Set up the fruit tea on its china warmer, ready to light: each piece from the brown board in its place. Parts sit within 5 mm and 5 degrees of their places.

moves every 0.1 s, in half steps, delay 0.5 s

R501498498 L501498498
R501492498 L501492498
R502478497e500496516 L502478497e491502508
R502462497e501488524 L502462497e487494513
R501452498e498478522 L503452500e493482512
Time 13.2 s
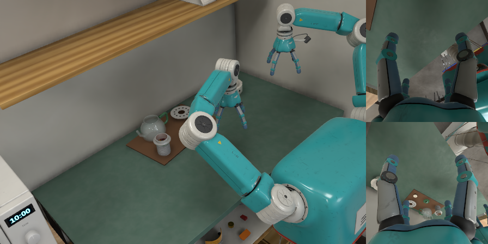C536 R581694595500600499426499433126t500427623i572500623m500572623r428500623e649660580 L521714541500600500574500567126t500573623i573500623m500427623r427500623e492675477

R502446497e495476516 L501446498e498478512
R501448498e494474513 L501448498e499476507
R500454500e496474512 L501454498e498474506
R501460498e497472510 L501460498e498474506
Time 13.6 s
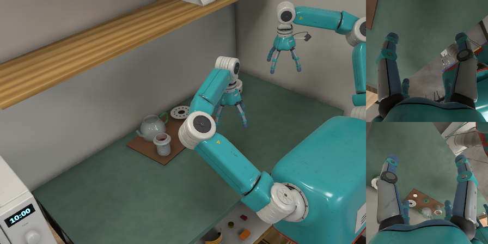C536 R581690594500600499426499433126t500427623i572500623m500572623r428500623e649660581 L521711541500600500574499567126t500573623i573500623m500427623r427500623e491675477

R501460498e496474512 L500460500e498474506
R500460500e496478515 L500460500e498474506
R500472500e498482519 L500472500e493480505
Re497496516 L501486498e493496505
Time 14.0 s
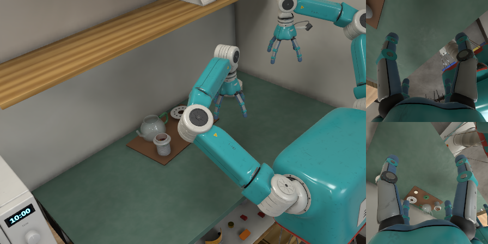C536 R581679594500600499426499433126t500427623i572500623m500572623r428500623e648654585 L522700541500600500574499567126t500573623i573500623m500427623r427500623e490670480

R501496498 L501496498e496504505
hold
hold
hold
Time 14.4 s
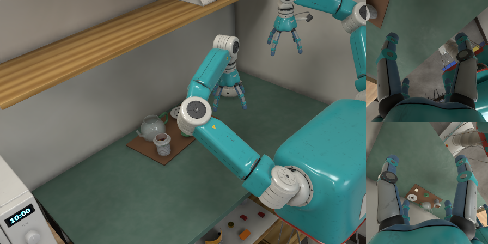C536 R581671595500600500426499433126t500427623i572500623m500572623r428500623e647648587 L521692541500600500574499567126t500573623i573500623m500427623r427500623e490664481

B499500502
B498500509
B495500520
R501496496 B492500531
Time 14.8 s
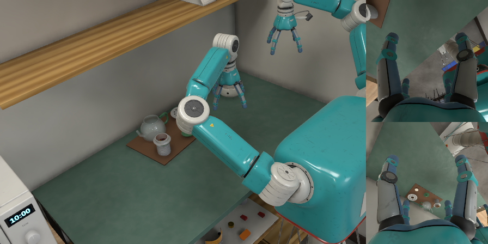C536 R581671595500600500426499433126t500427623i572500623m500572623r428500623e647647590 L521691542500600500574500567126t500573623i573500623m500427623r427500623e489664482

B489501541
R500496497 L501496496 B486502550
B484503560
B483505571
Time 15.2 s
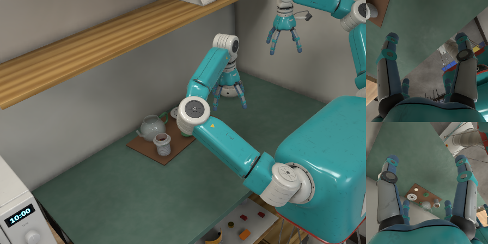C536 R580671594500600499427499432126t500427623i572500623m500572623r428500623e646647590 L521691540500600500573500568126t500573623i573500623m500427623r427500623e490664481

B481506581
L501498498 B479507591
R501496498 B479509599
L500498497500498500500 B479510604
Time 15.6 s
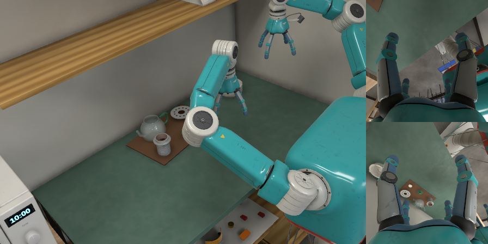C536 R571671588500600499435499424126t500427623i572500623m500572623r428500623e638647591 L519691527500600500565500576126t500573623i573500623m500427623r427500623e494664466

R498498499 B480512606
R501498498 L501496498 B481514603
B483516600
B485518595
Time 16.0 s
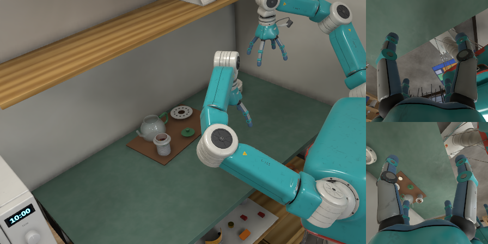C536 R560671576500600499450499413126t500427623i572500623m500572623r428500623e626647591 L519691507500600500550500587126t500573623i573500623m500427623r427500623e504664444

B486520589
B488522582
B490524574
L499498502 B493526562
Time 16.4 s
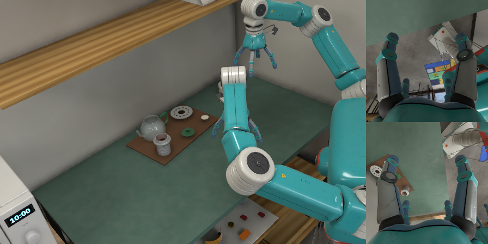C536 R546671559500600499471499404126t500427623i572500623m500572623r428500623e607647589 L522691483500600500528500596126t500573623i573500623m500427623r427500623e523664418

B495527550
R500498500 B498529531
L502498504500502500500 B500530519
R503498502 B503531511
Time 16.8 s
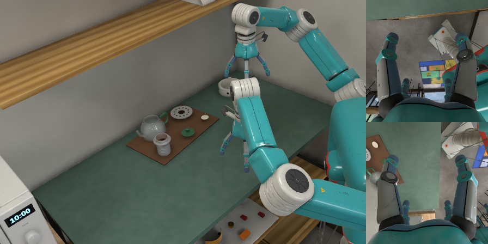C536 R538671544500600499488499401126t500427623i572500623m500572623r428500623e592647584 L528691465500600500511500599126t500573623i573500623m500427623r427500623e540664400

B506532514
B509533514
B511534518
B514535527
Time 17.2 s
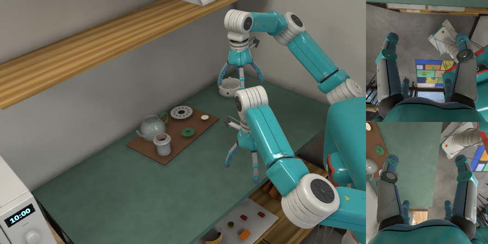C536 R531671534500600499499499400126t500427623i572500623m500572623r428500623e580647580 L530691454500600500500500600126t500573623i573500623m500427623r427500623e551664391

B517536534
R498498496 L498498496 B518538541
L500498497 B520539549
B522541553
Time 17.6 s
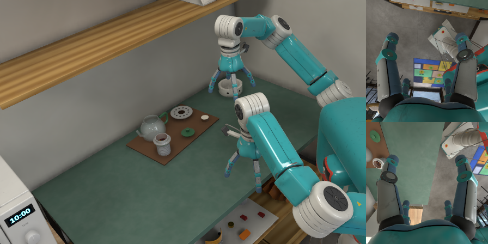C536 R521671525500600499509499400126t500427623i572500623m500572623r428500623e567647575 L528691445500600501491499600126t500573623i573500623m500427623r427500623e556664385

B522543554
R501498498 B523546556
L501498498 B523548555
B522550554
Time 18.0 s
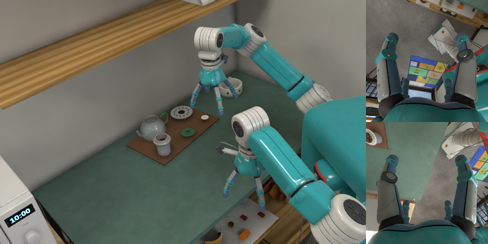C536 R505671505500600499527499404126t500427623i572500623m500572623r428500623e542647564 L525691428500600500473500596126t500573623i573500623m500427623r427500623e563664374

B521553551
B519555545
B517557539
B515560532
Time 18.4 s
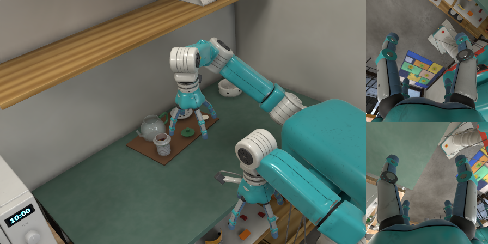C536 R488671476500600500548499412126t500427623i572500623m500572623r428500623e511647542 L525691406500600500452500588126t500573623i573500623m500427623r427500623e574664362

B512562523
B509563514
B506565504
B504566494
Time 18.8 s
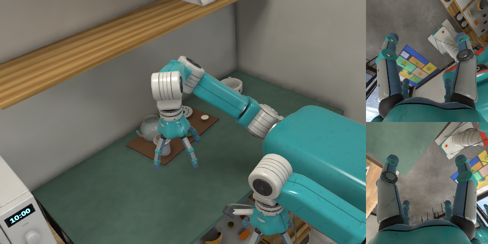C536 R477671446501600500565499424126t500427623i572500623m500572623r428500623e486647514 L529691385500600500435499576126t500573623i573500623m500427623r427500623e587664352

L502496507
hold
hold
L505498494
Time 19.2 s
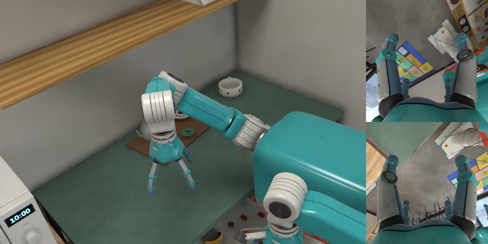C536 R474671426501600500575500434126t500427623i572500623m500572623r428500623e473647494 L533691372500600501425499566126t500573623i573500623m500427623r427500623e596664348

hold
hold
hold
R500496510
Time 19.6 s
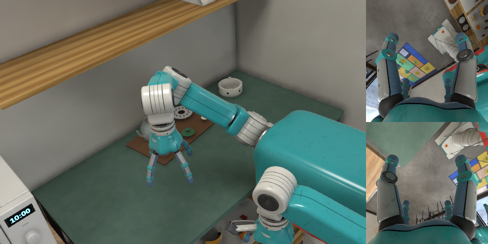C536 R474671435501600499570499429126t500427623i572500623m500572623r428500623e476647500 L529691378500600500430500571126t500573623i573500623m500427623r427500623e590664347

R504494511 L502494510
hold
R502498491 L502500491 B499500496
L498502496 B491501481
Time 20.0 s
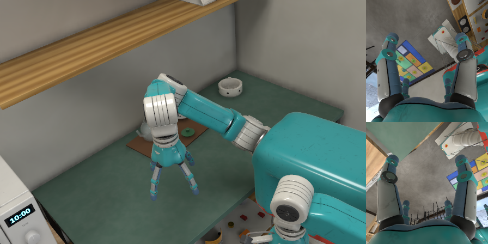C536 R475671425501600500575500434126t500427623i572500623m500572623r428500623e472647490 L534691372500600501425499566126t500573623i573500623m500427623r427500623e599664347

B481501485
L507494516 B468500491
R506498502 B457496514
B449497508
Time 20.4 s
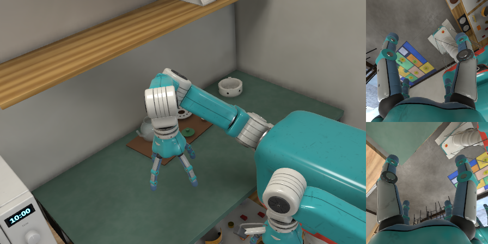C536 R476671430500600500572500431126t500427623i572500623m500572623r428500623e475647496 L533691375499600500428499569126t500573623i573500623m500427623r427500623e595664347

B445497504
B446497502
B451498500
B461498499
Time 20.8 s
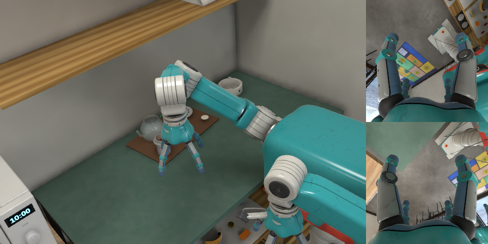C536 R483671444501600500570499428126t500427623i572500623m500572623r428500623e484647508 L538691386500600500430500572126t500573623i573500623m500427623r427500623e597664354

B473498499
B487498497
B489498487
B478499470
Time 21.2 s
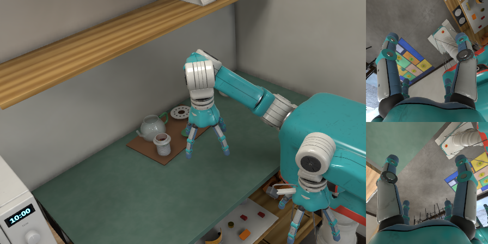C536 R501670459500600499570499429126t500427623i572500623m500572623r428500623e500647523 L556691402500600500430500571126t500573623i573500623m500427623r427500623e615664370

R507494511 B467499451
L513490518 B462499442
B462497439
L492502494 B469496441
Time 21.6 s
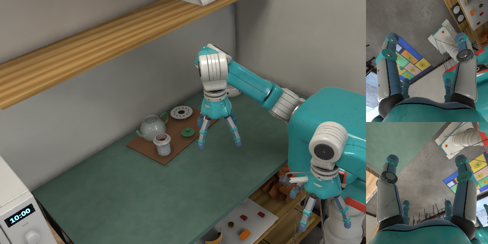C536 R507671466500600500570499429126t500427623i572500623m500572623r428500623e509647531 L563691408500600500430500571126t500573623i573500623m500427623r427500623e624664378

B481497451
hold
L504496498
R499498494 L502500494
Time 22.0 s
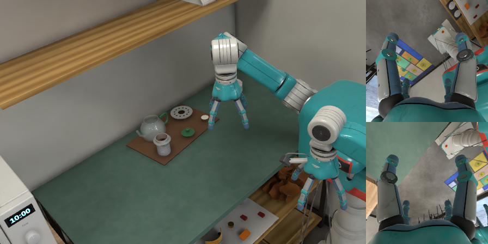C536 R518670488500600499563499422126t500427623i572500623m500572623r428500623e523647550 L568690426499600500437500578126t500573623i573500623m500427623r427500623e624664387

R501498498 L504498498
hold
hold
hold
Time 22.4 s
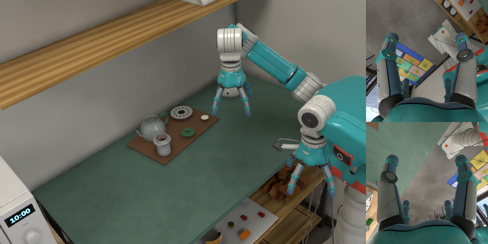C536 R522670503500600499555499417126t500427623i572500623m500572623r428500623e536647566 L565691435500600500445500583126t500573623i573500623m500427623r427500623e619664394

hold
hold
hold
R501510518500502500500t500507500i493500500m500493500r507500500e504500521 B500500500
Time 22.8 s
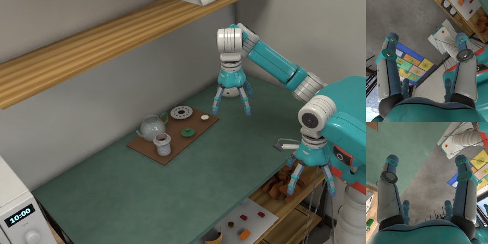C536 R522670503500600499555499416126t500427623i572500623m500572623r428500623e537647567 L565691435500600500445500584126t500573623i573500623m500427623r427500623e619664394

R496524537500506500500t500512500i488500500m500488500r512500500e508502545
R491536559500510500500t500511500e504514565
R488548575500510500500t500509499i490500499m500490499r510500499
R486556581500512500500t500506500i489500500m500489500r511500500
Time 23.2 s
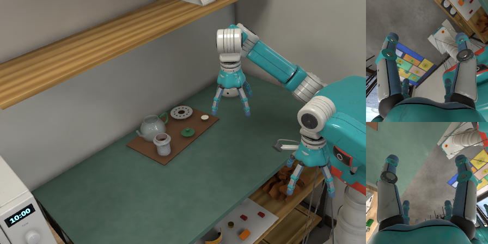C536 R521671503500600500555499416126t500427623i572500623m500572623r428500623e537647566 L565691435500600500445500584126t500573623i573500623m500427623r427500623e619664394

R487556584500512500500t500506500i489500500m500489500r511500500
R487556587500512500500t500505500i488500500m500488500r512500500
R487558587500514500500t500506500i489500500m500489500r511500500
R487558587500514500500t500507500i489500500m500489500r511500500
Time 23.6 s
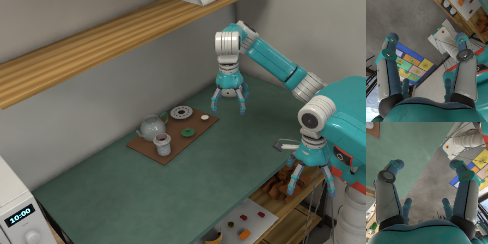C536 R520677512500600500550500413109t500439623i561500624m500561624r439500624e538649575 L565691435500600500445499584126t500573623i573500623m500427623r427500623e619664394

R487558587500512500500t500508500i488500500m500488500r512500500
R488556585500512500500t500509500i489500500m500489500r511500500
R488556585503514500500t500509500i495500500m500495500r505500500
R487558587503514500500t500510500i495500500m500495500r505500500
